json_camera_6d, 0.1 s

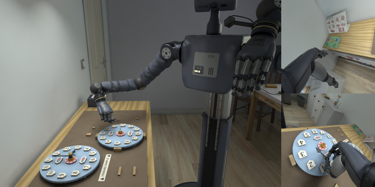R -181 173 1171, 9 94 34, 52 25 -82, 3, tips 17 33 107, 19 58 108, 6 44 65, -11 42 57, -22 41 52. L 277 -18 533, 2 95 30, 66 -24 71, 96, tips 15 12 123, 21 -106 124, 4 -106 125, -12 -107 122, -28 -104 102. Base. Camera 607, -2 -95 -30
{"right": {"position": [-0.181, 0.173, 1.171], "rotation": [0.851, -0.246, 0.463, 0.518, 0.250, -0.818], "gripper": 0.003, "thumb": [0.017, 0.033, 0.107], "index": [0.019, 0.058, 0.108], "middle": [0.006, 0.044, 0.065], "ring": [-0.011, 0.042, 0.057], "little": [-0.022, 0.041, 0.052]}, "left": {"position": [0.277, -0.018, 0.533], "rotation": [-0.750, -0.186, 0.635, 0.662, -0.241, 0.710], "gripper": 0.096, "thumb": [0.015, 0.012, 0.123], "index": [0.021, -0.106, 0.124], "middle": [0.004, -0.106, 0.125], "ring": [-0.012, -0.107, 0.122], "little": [-0.028, -0.104, 0.102]}, "base": [0.000, 0.000, 0.000]}

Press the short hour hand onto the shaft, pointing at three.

{"right": {"position": [-0.165, 0.177, 1.160], "rotation": [0.662, -0.316, 0.680, 0.746, 0.186, -0.640], "gripper": 0.000, "thumb": [0.017, 0.036, 0.105], "index": [0.020, 0.054, 0.106], "middle": [0.006, 0.044, 0.065], "ring": [-0.010, 0.042, 0.057], "little": [-0.021, 0.041, 0.052]}, "left": {"position": [0.277, -0.018, 0.533], "rotation": [-0.749, -0.186, 0.635, 0.662, -0.241, 0.710], "gripper": 0.096, "thumb": [0.015, 0.012, 0.123], "index": [0.021, -0.106, 0.124], "middle": [0.004, -0.106, 0.125], "ring": [-0.012, -0.107, 0.122], "little": [-0.028, -0.104, 0.102]}, "base": [0.000, 0.000, 0.000]}
